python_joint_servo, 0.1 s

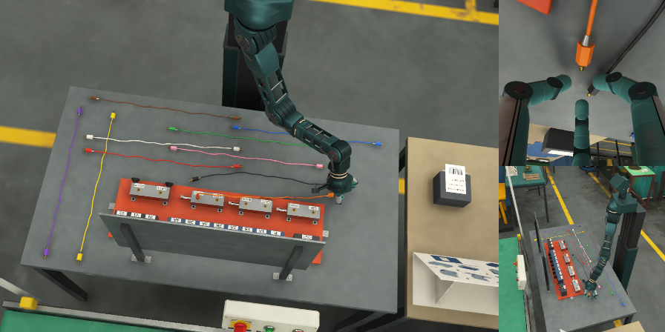R joints -54 21 88 -21 -79 -117, 369 398 28, -10 29 -95, -99 6 12, 31, tips 0 -23 152, 21 12 153, -21 12 153. Torso joints 727. Base. Camera 1124 29 1927, -39 1 -92, -13 99 6
arm.servo_j([-0.944, 0.362, 1.538, -0.360, -1.375, -2.039])
arm.gripper.move(0.031)
arm.move_thumb(0.000, -0.023, 0.152)
arm.move_index(0.021, 0.012, 0.153)
arm.move_middle(-0.021, 0.012, 0.153)
torso.move(0.727)
base.move(0.000, 0.000, 0.000)

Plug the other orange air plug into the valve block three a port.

arm.servo_j([-0.924, 0.353, 1.566, -0.291, -1.368, -1.914])
arm.move_thumb(0.000, -0.024, 0.152)
